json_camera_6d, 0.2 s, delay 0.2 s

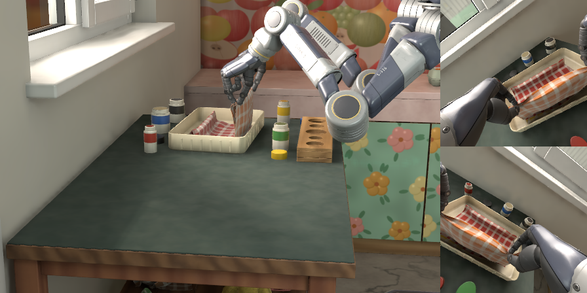R 85 -167 2042, -3 99 14, -98 -5 20, 0, tips 14 38 124, 17 52 124, 7 45 63, -10 43 56, -22 42 51. L 45 -117 1857, 2 92 38, 98 6 -19, 0, tips 16 -42 123, 16 -57 124, 6 -45 63, -10 -43 56, -22 -42 51. Base. Camera 1278, 0 -97 -26
{"right": {"position": [0.085, -0.167, 2.042], "rotation": [-0.204, 0.127, -0.971, -0.979, -0.054, 0.198], "gripper": 0.000, "thumb": [0.014, 0.038, 0.124], "index": [0.017, 0.052, 0.124], "middle": [0.007, 0.045, 0.063], "ring": [-0.010, 0.043, 0.056], "little": [-0.022, 0.042, 0.051]}, "left": {"position": [0.045, -0.117, 1.857], "rotation": [0.200, -0.379, 0.904, 0.980, 0.057, -0.193], "gripper": 0.000, "thumb": [0.016, -0.042, 0.123], "index": [0.016, -0.057, 0.124], "middle": [0.006, -0.045, 0.063], "ring": [-0.010, -0.043, 0.056], "little": [-0.022, -0.042, 0.051]}, "base": [0.000, 0.000, 0.000]}

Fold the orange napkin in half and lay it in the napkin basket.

{"right": {"position": [0.062, -0.154, 2.050], "rotation": [-0.204, 0.127, -0.971, -0.979, -0.056, 0.198], "gripper": 0.000, "thumb": [0.017, 0.057, 0.117], "index": [0.020, 0.036, 0.117], "middle": [0.007, 0.045, 0.063], "ring": [-0.010, 0.043, 0.056], "little": [-0.022, 0.042, 0.051]}, "left": {"position": [0.023, -0.104, 1.865], "rotation": [0.200, -0.379, 0.904, 0.980, 0.058, -0.192], "gripper": 0.000, "thumb": [0.018, -0.057, 0.117], "index": [0.019, -0.041, 0.118], "middle": [0.006, -0.045, 0.063], "ring": [-0.011, -0.043, 0.056], "little": [-0.022, -0.042, 0.051]}, "base": [0.000, 0.000, 0.000]}
